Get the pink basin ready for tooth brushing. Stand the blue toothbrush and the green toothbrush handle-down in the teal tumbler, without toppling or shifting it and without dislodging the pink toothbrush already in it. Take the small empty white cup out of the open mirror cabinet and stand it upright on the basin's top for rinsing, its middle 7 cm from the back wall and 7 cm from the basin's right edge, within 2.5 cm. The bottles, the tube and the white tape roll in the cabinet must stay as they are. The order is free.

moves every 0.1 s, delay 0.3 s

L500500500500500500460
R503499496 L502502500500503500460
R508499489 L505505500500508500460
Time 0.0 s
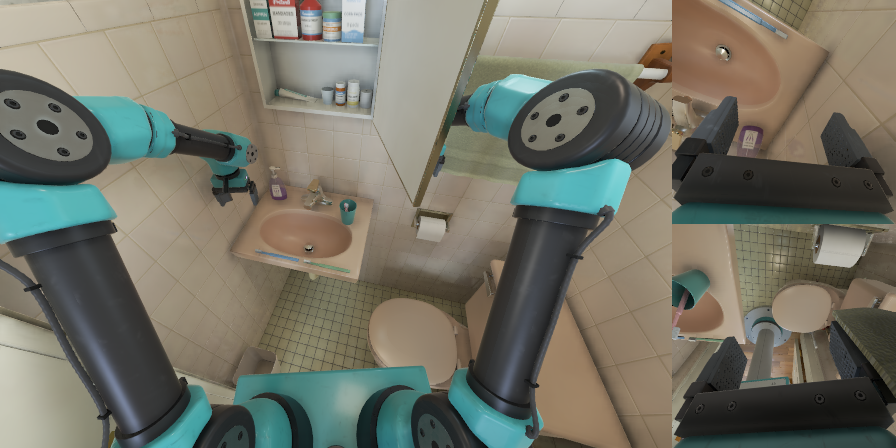C548 R574613408500600500600500503094 L423626390500600501400500496094

R515498480 L508509499500512499460
R520498473 L509511499500516499464
R522497469 L510512499500518499500
R522497468500501500500 L510513499500518499500
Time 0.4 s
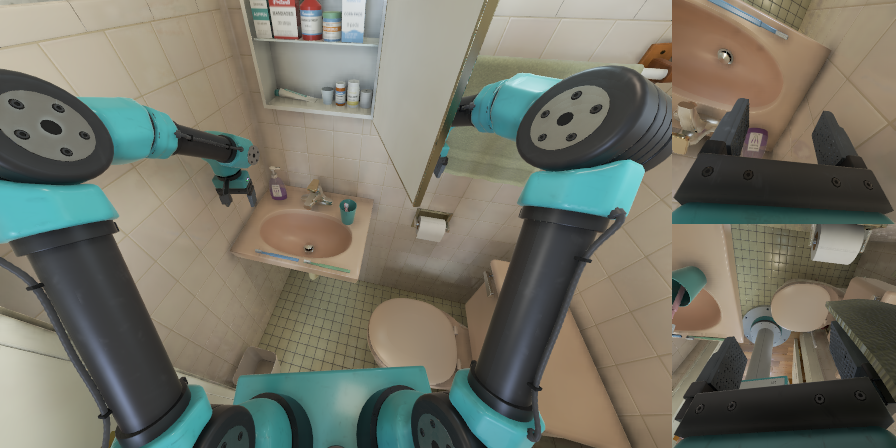C548 R576613404500600500600500503094 L424627390500600501400500504067

R522496468 L510513498499518499500
R521497470 L510512498499518499500
R517498475 L509512498500518499500
R513498480 L509513498501518499500
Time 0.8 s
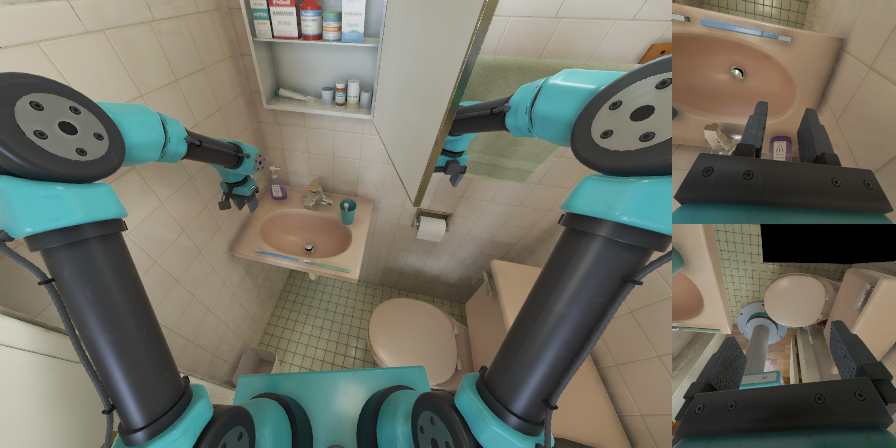C548 R586611389500600500600500503094 L429634389502600500406502533036

R508498487 L508513498501519499500
L508513497500519499500
L508513497500518499500
L508514497500518498500
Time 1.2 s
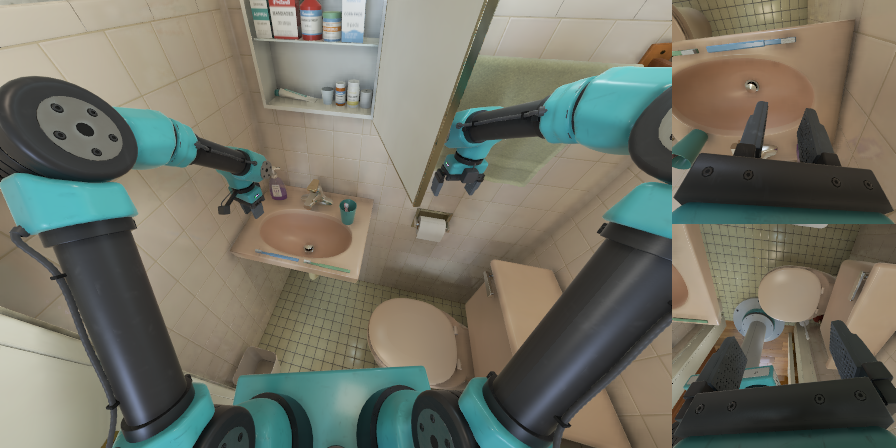C548 R592610381500600500600500503094 L433638388503600500416503555036

L508514496501519498500
L508515496501519499500
L508515496501518499500
L507516496501518499500
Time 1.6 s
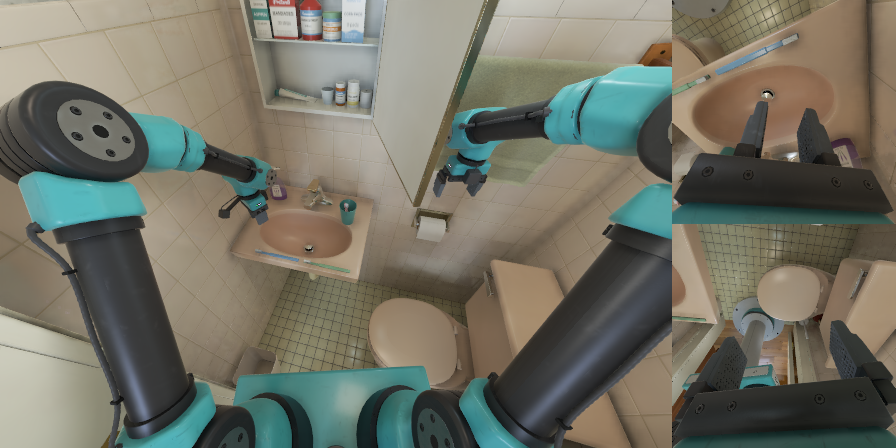C548 R592610380500600500600500503094 L436645387505600499438504578036

L506516495501518499500
L506516494501518499500
L504516493502518499500
L502515492503518498500
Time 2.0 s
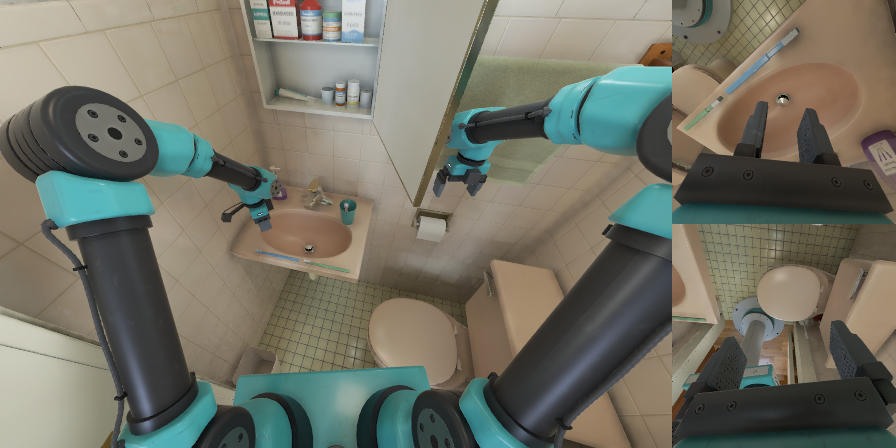C548 R592610380500600500600500503094 L440652385506600499462503592036

L499514491503518497500
L496513491503518497500
L495514490503518497500
L494513489504517497500
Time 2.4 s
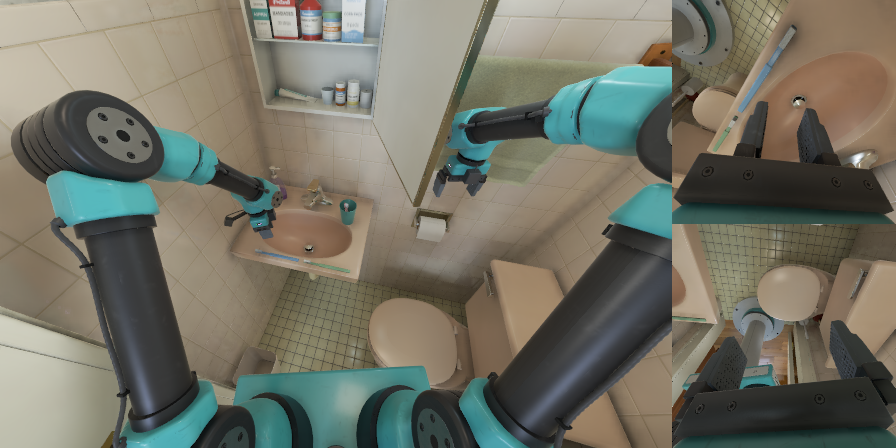C548 R592610380500600500600500503094 L440658382508600501488500599036

L493515489504516497500
L492516490504514497500
L494518493503511498500
L496519495502507499500
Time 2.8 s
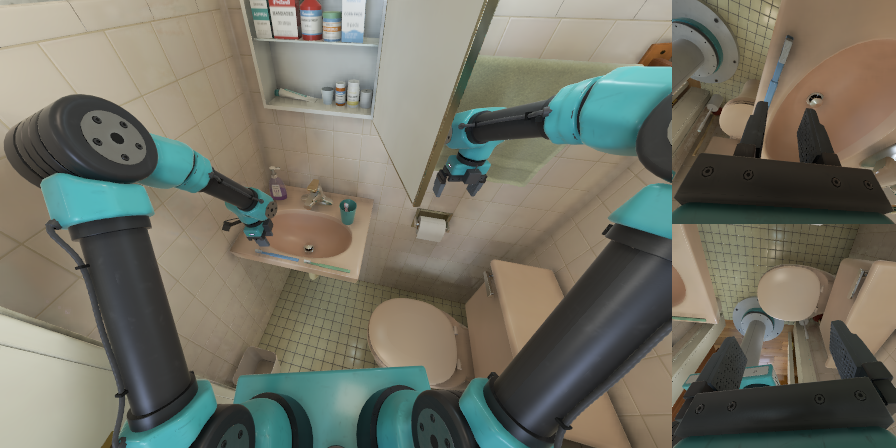C548 R592610380500600500600500503094 L438664378513599503511496599036

L498515497501503499500
L499507498
L501501500501500500500
hold
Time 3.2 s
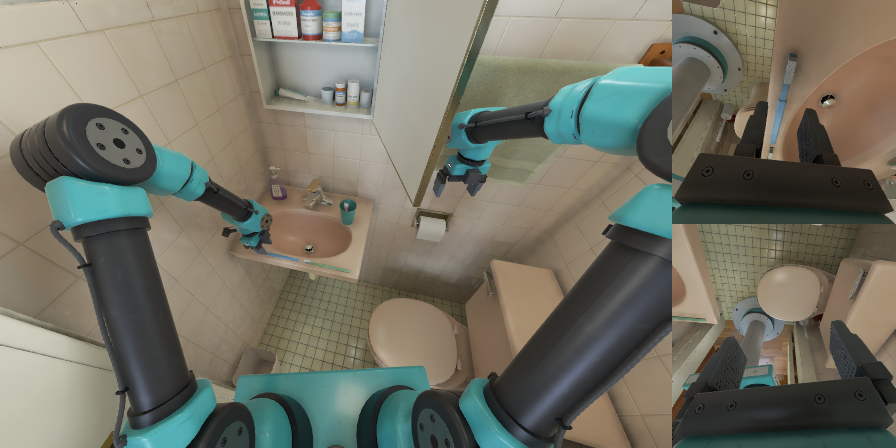C548 R592610380500600500600500503094 L436672375516599505525491596036

L500500500500500500500
hold
L500500500500500500494
L501504500
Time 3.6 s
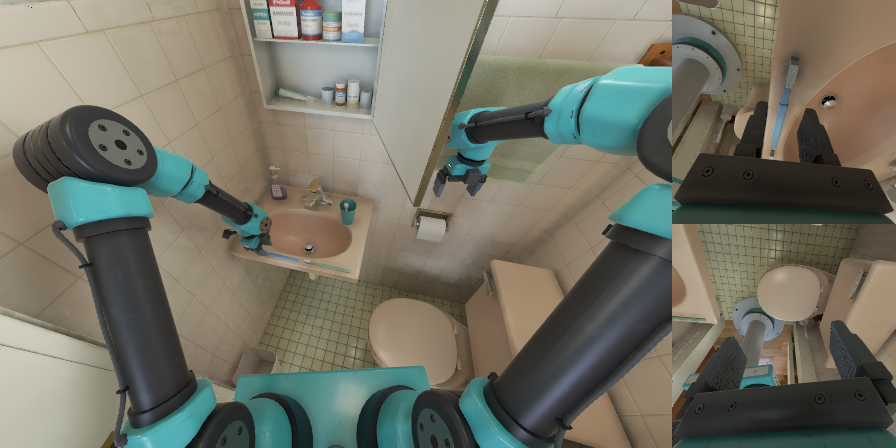C548 R592610380500600500600500503094 L436673375516599506525490596036

L504511501499500501500
L504516501
L503516502
L501513501500499500500
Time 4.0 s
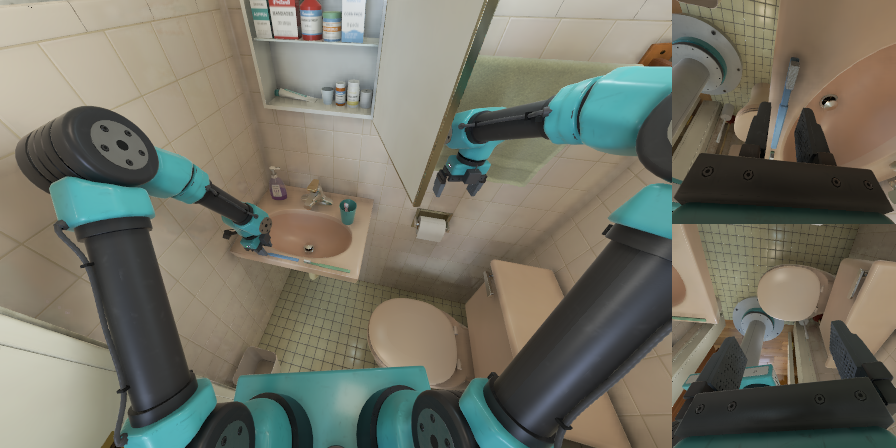C548 R592610380500600500600500503094 L436674375516599505526491596030

L501510501
L500507500
hold
L500501500500500500470
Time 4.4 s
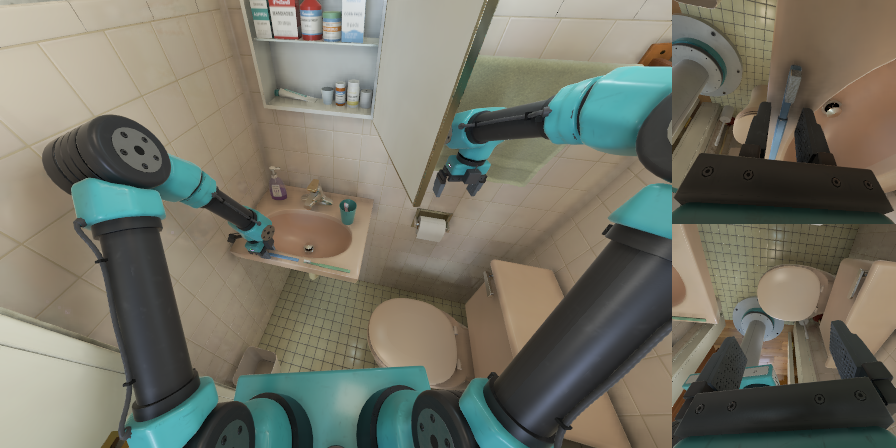C548 R592610380500600500600500503094 L438681375515599505525492597030

hold
hold
hold
hold
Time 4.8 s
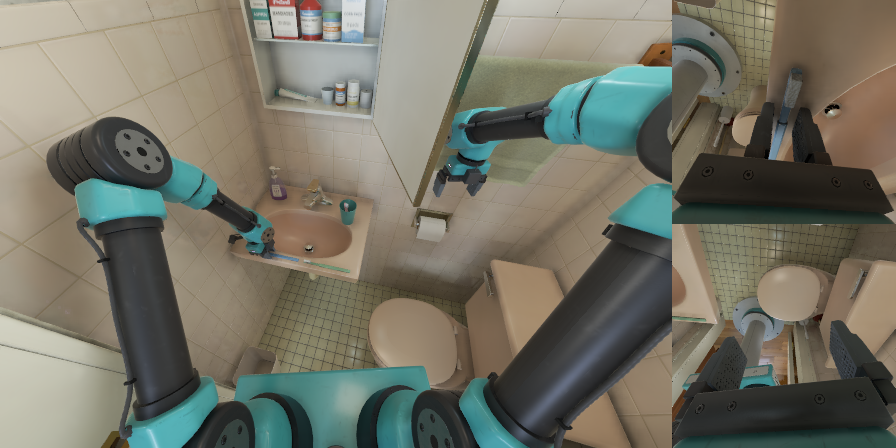C548 R592610380500600500600500503094 L438681376515599505525491596020

hold
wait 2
L500487501
L502472503499500501500
L508460510499501506500
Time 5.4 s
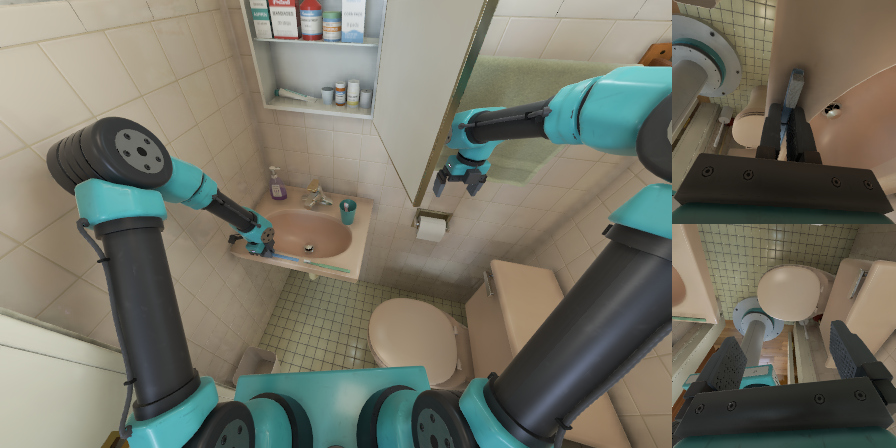C548 R592610380500600500600500503094 L438681376515599505525491596011

L515456517500502511500
L521456523502502515500
L523458525505502517500
L526458527508503517500
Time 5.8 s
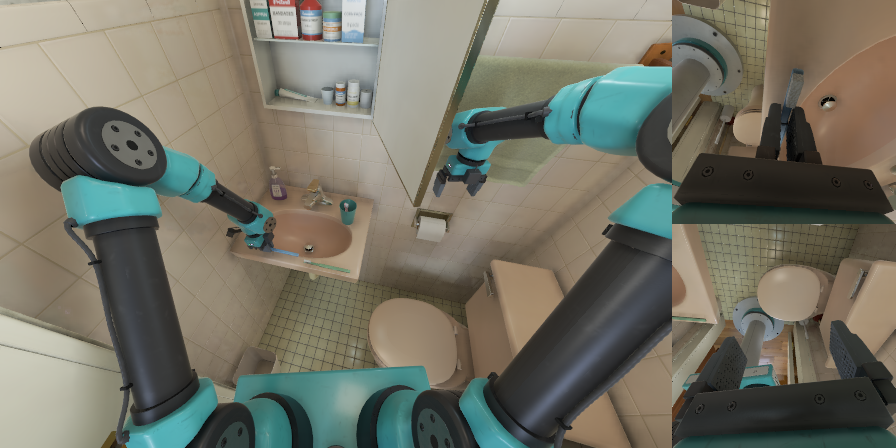C548 R592610380500600500600500503094 L440668378509599504526494596011

L527460525510503515500
L528462524511503515500
L527464523512503515500
L525469520513503514500
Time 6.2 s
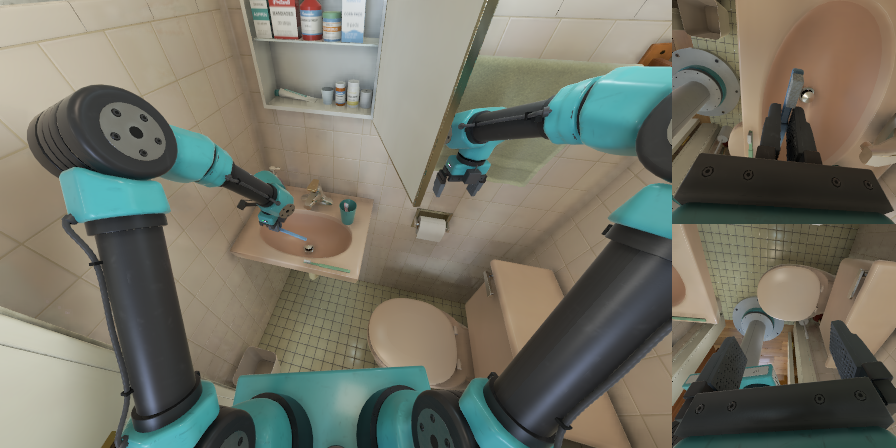C548 R592610380500600500600500503094 L449652388488599511530493595011

L524472519513503514500
L521477517513503514500
L519481516513503514500
L518483515513503514500
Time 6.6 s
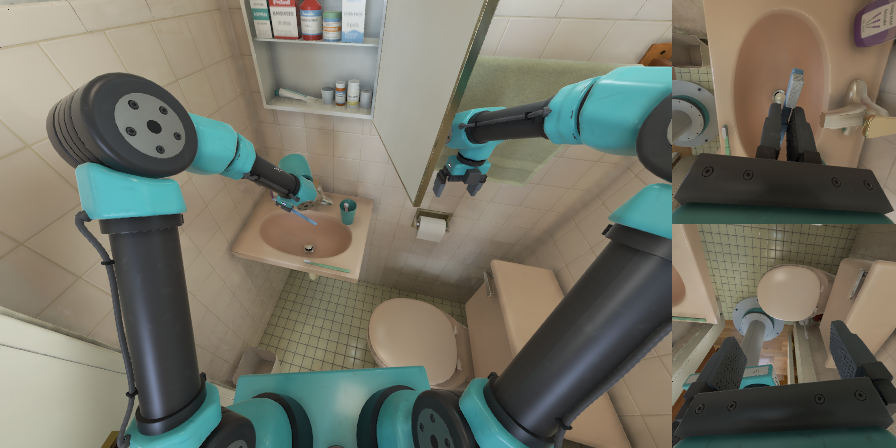C548 R592610380500600500600500503094 L461636397468590529537484592011

L518485515514502513500
L519486514515503512500
L522487514515504512500
L527486512515504512500
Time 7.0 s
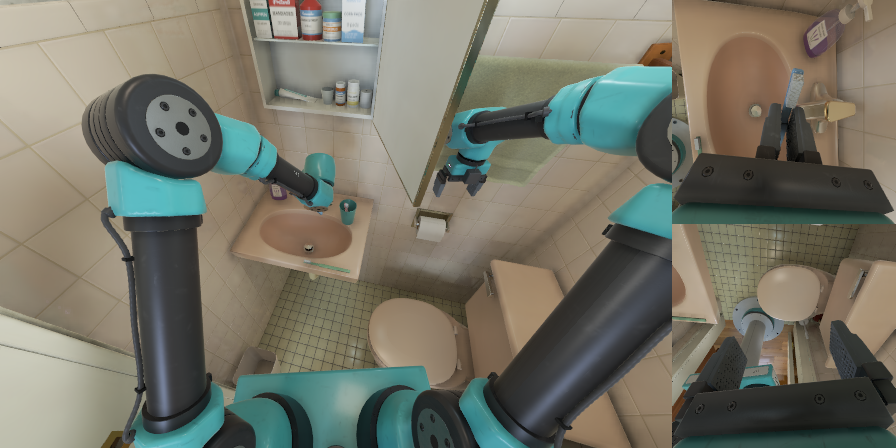C548 R592610380500600500600500503094 L469627404452575546545475586011

L532488511514505511500
L541489508513507511500
L548490504512508511500
L554492500509509510500
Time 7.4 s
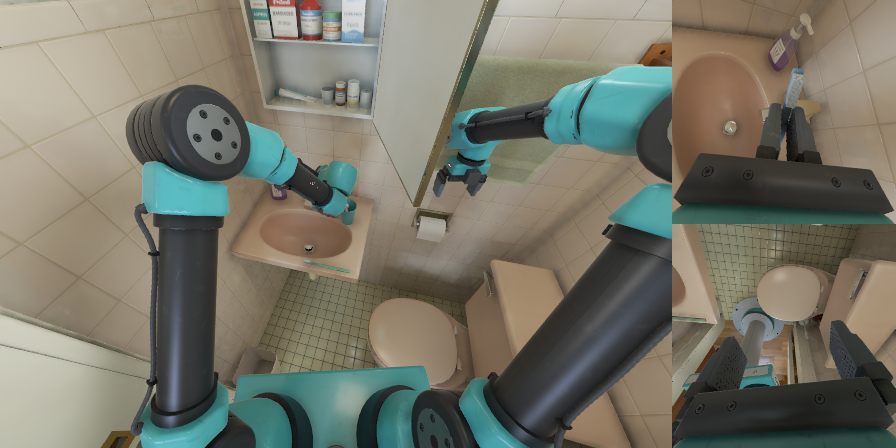C548 R592610380500600500600500503094 L479621410443553563554466577011

L553494496504508509500
L551497492500507509500
L548499490498507508500
L541500490497506506500
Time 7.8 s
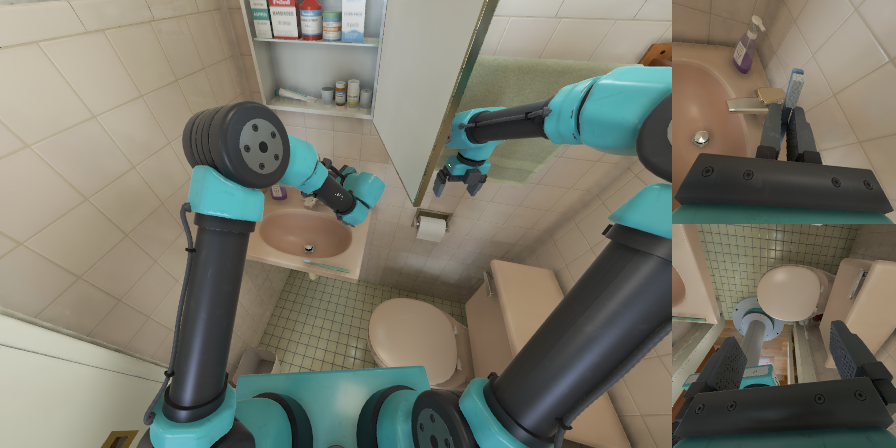C548 R592610380500600500600500503094 L502616411445530578569464563011

L531500491497504504500
L516501495498502502500
L505500499499501501500
L500500500
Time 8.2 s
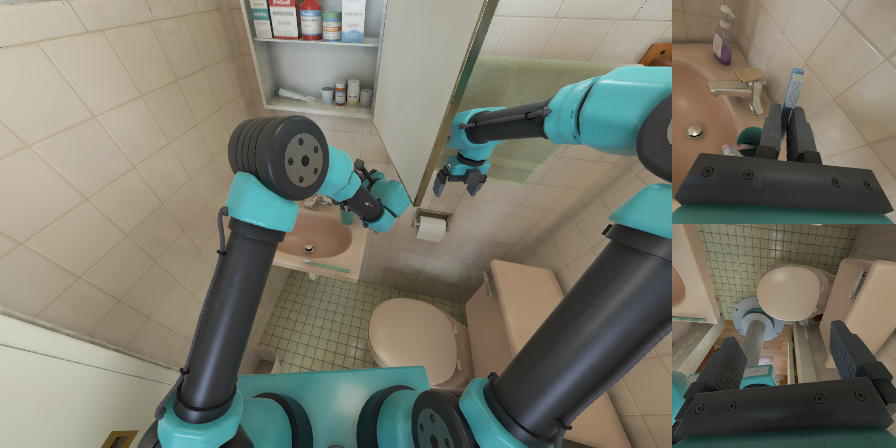C548 R592610380500600500600500503094 L522616407449527582578473557011

hold
L499500500500499501500
L499499499501497504500
L499497498502495508500
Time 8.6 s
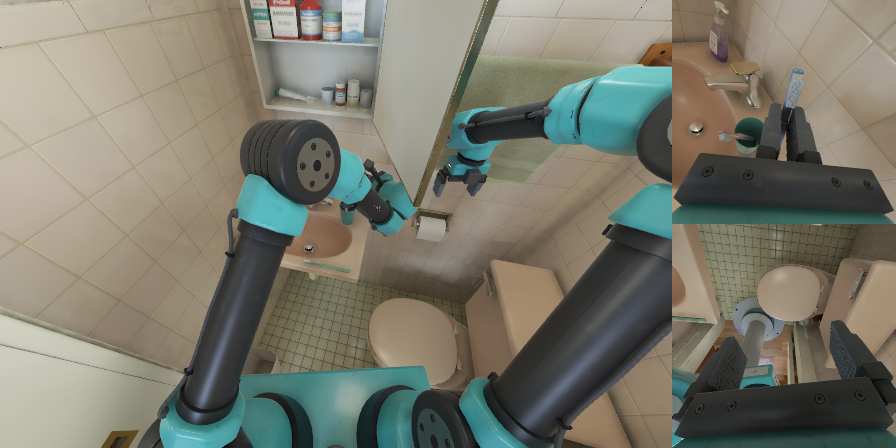C548 R592610380500600500600500503094 L524616406450527582579475556011

L500496498503493511500
L499496498504492513500
L499499498504492515500
L499502498504491515500
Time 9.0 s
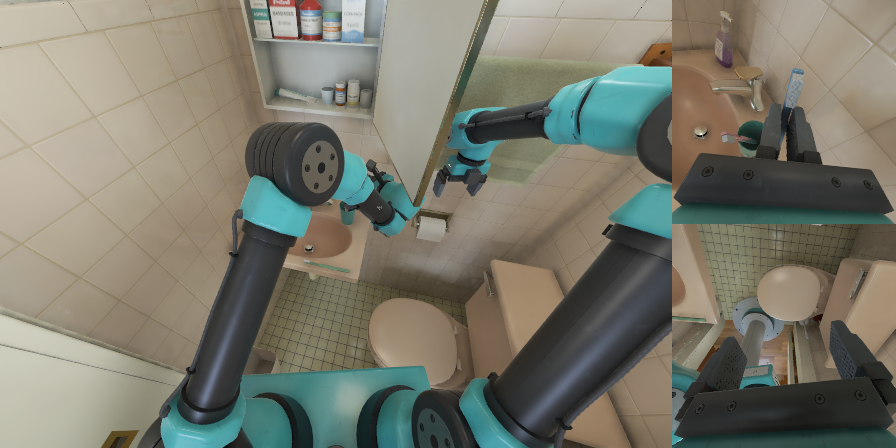C548 R592610380500600500600500503094 L524615406444521580578481560011

L499510499503492513500
L499518501502494511500
L498524502502496506500
L497526503
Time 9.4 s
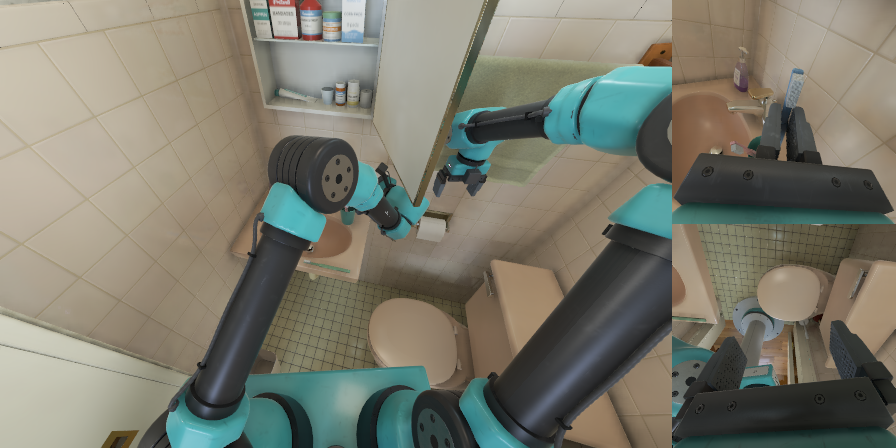C548 R592610380500600500600500503094 L524615405431504572572493569011

L497523503500500500500
L498522503
L498520503
L498519503
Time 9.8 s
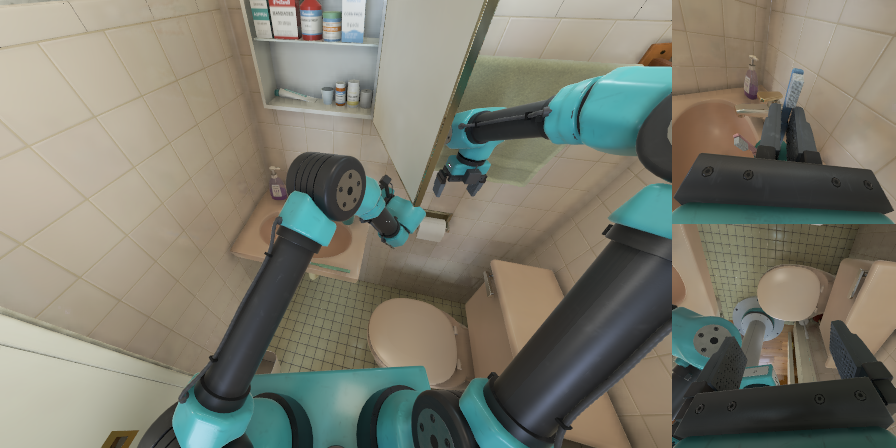C548 R592610380500600500600500503094 L522625406428497569569497572011

L498518502
L498519502
L498519502
L498518502
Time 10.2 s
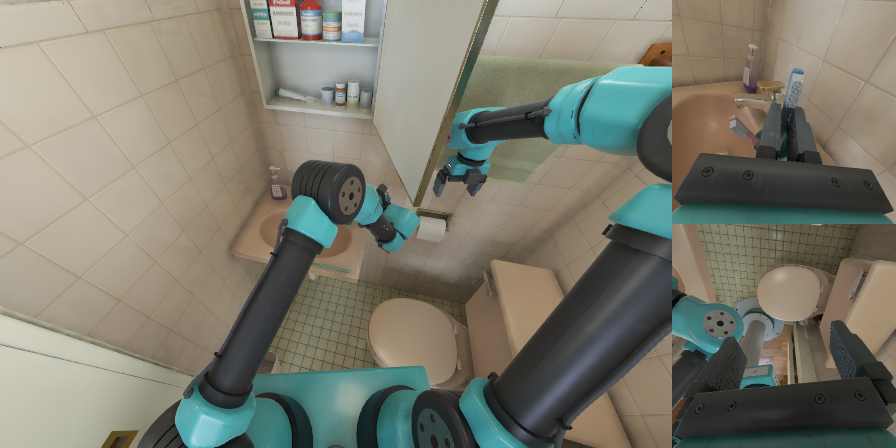C548 R592610380500600500600500503094 L522633407428497569569497572011

L499516502
L499512502
L499507501
L500503500500500500522
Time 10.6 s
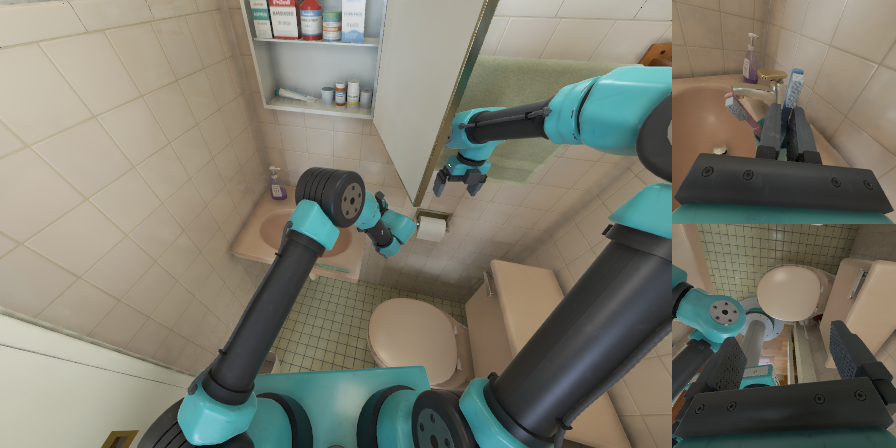C548 R592610380500600500600500503094 L521641408428497569569497572011

hold
hold
hold
hold
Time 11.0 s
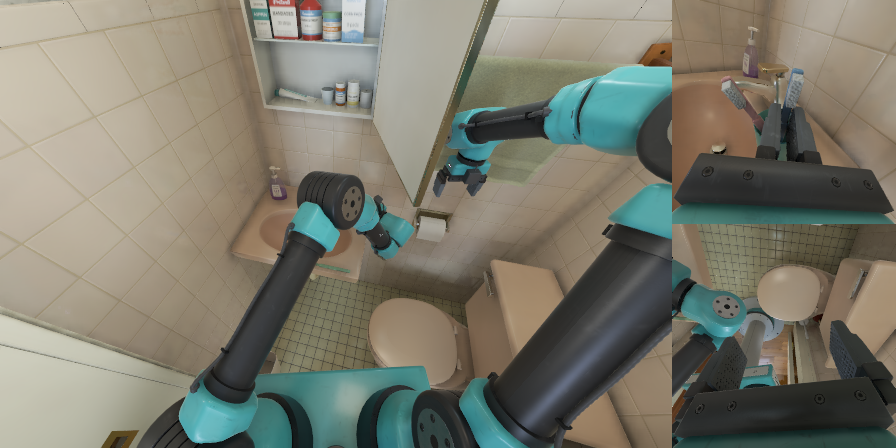C548 R592610380500600500600500503094 L521644408428497569569497572014

hold
hold
hold
L506498489499500499500
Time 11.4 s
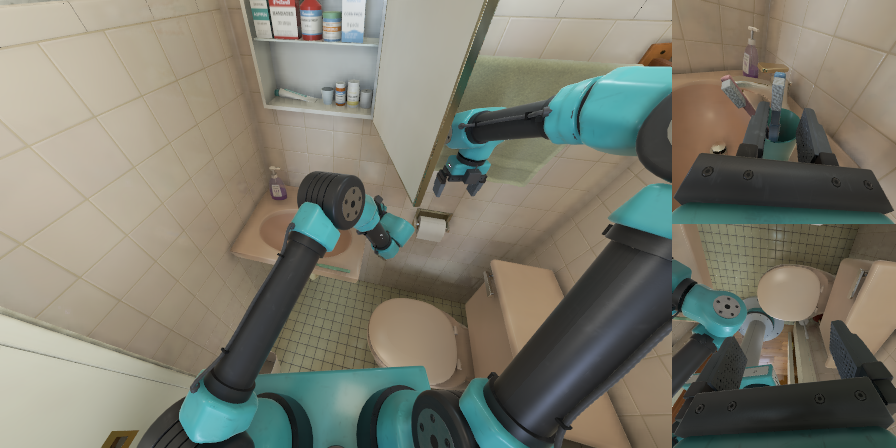C548 R592610380500600500600500503094 L521644408428497569569497572033

L510499478497500497500
L502507474493499493500
L490517475489498490500
R500500500 L482520476487497488500
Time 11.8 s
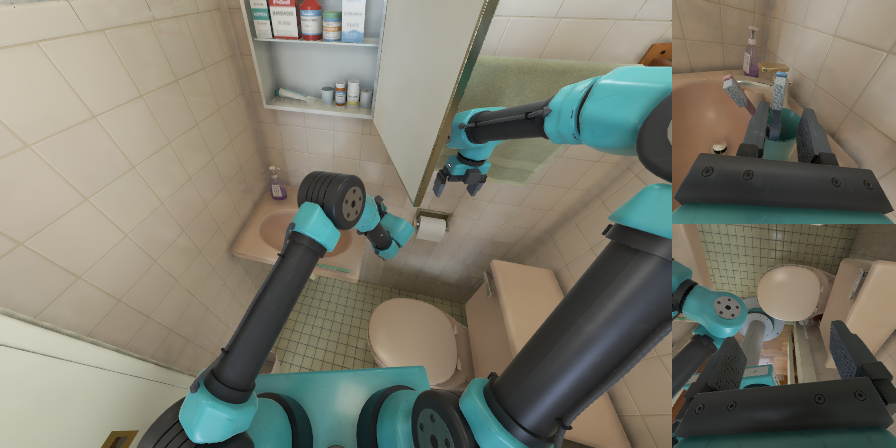C548 R592610380500600500600500503094 L522644407428498569569497572033

L480521477486496487503
L479520479487495487500
L479519480487494488500
L481516481487493488500
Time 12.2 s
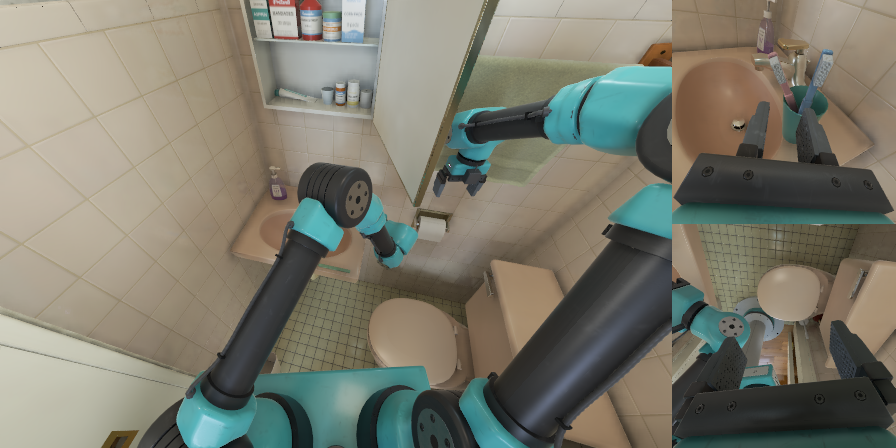C548 R592610380500600500600500503094 L519650396427517567567498574033

L482513482487493488500
L485509484487493488500
L486508486487493488500
L488506488488494487500
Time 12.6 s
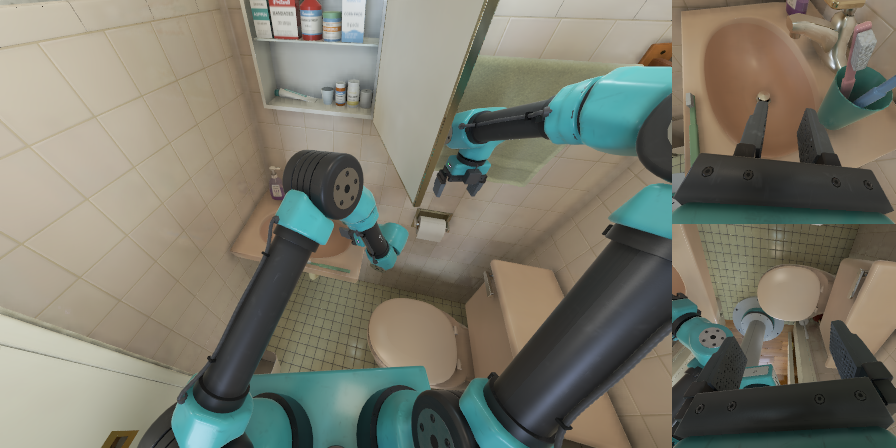C548 R592610380500600500600500503094 L510658387428543555561501579036

L490504490488494487500
L492503491488494487500
L493503492489495486500
L494502493489495486500
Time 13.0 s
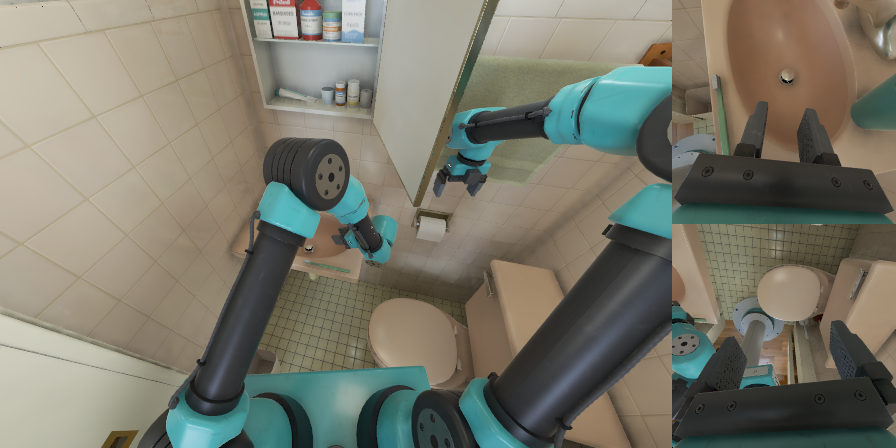C548 R592610380500600500600500503094 L504662381434564538554506584036

L495502494489495485500
L496502496490496485500
L495502496491496485500
L495504497491496484500
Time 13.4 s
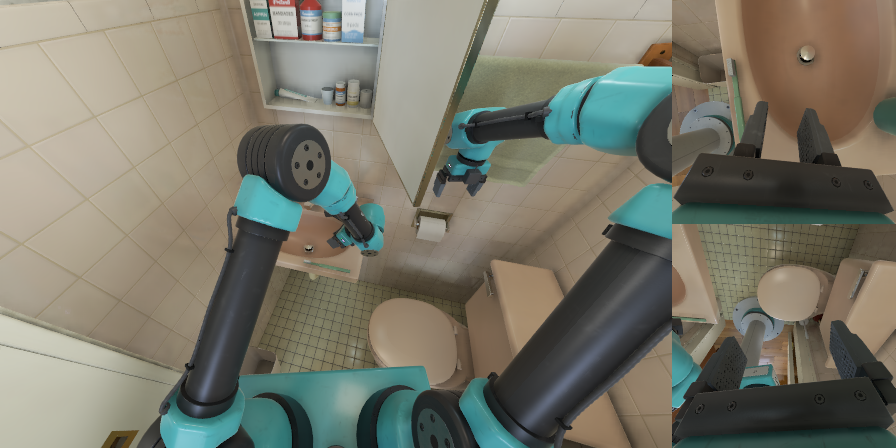C548 R592610380500600500600500503094 L501663377446582520549510586036

L495505497491496484500
L494507497491496484500
L493507496492496484500
L491508495493496483500
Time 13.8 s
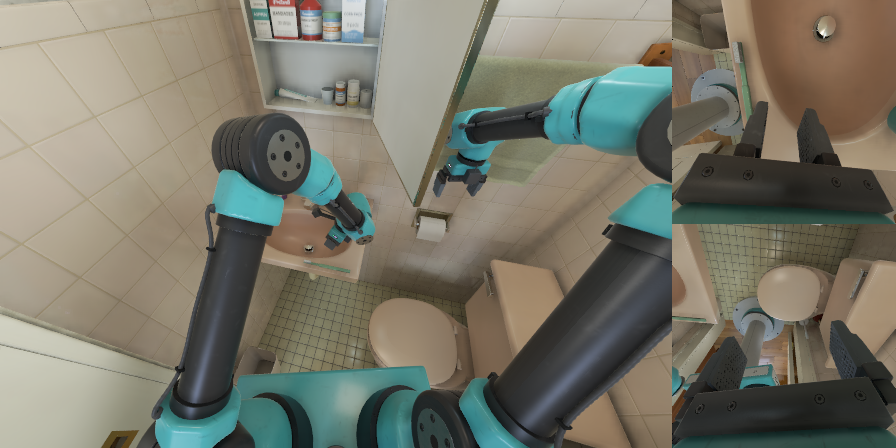C548 R592610380500600500600500503094 L498665375469595503546512588036

L491507494493496483500
L490506493494495483500
L489504492496495483500
L489501490497495483500
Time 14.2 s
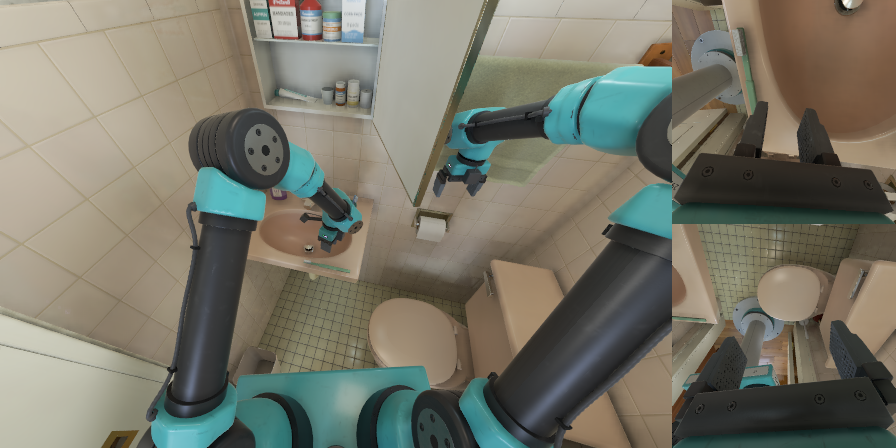C548 R592610380500600500600500503094 L496667374490599492545511589036

L489497488498494483500
L490494487500493483500
L490493486502493484500
L490495487503493486500
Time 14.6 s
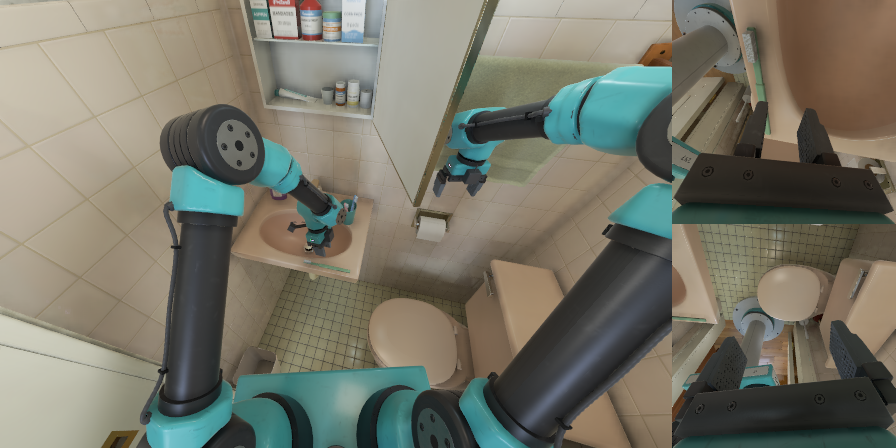C548 R592610380500600500600500503094 L491669370516598486540506591036

L491499489503493488500
L494506492503494492500
L496511495502497496500
L498509498501499498500
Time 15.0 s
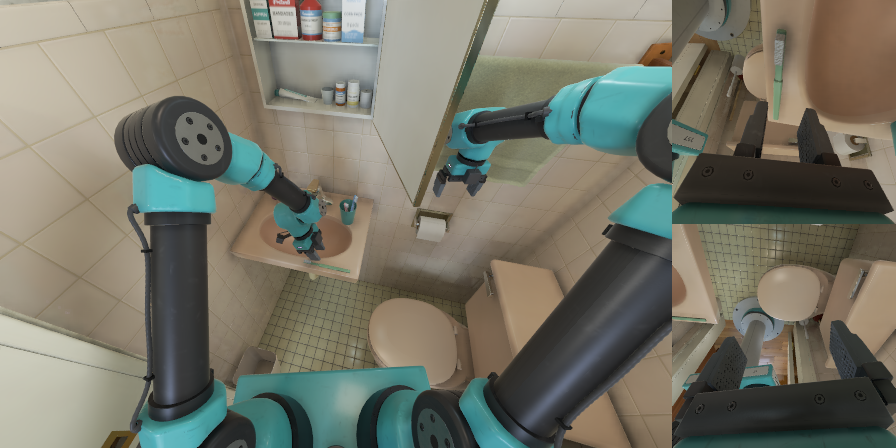C548 R592610380500600500600500503094 L486667365540591491531496595036

hold
hold
hold
L502508500499500500494
